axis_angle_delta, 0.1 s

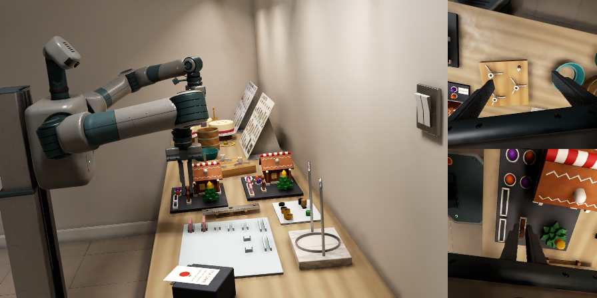R 462 -31 66, 0 -1 -100, 100 -5 0, 15. L 553 451 226, 0 0 -100, -28 96 0, 128. Base. Camera 411 -1873 643, 10 97 -23, 99 -13 -8

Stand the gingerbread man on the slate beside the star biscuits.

right position: 0.0 0.0 0.0; gripper: 2.5
left position: 0.0 0.0 0.0
base: 0.0 0.0 0.0
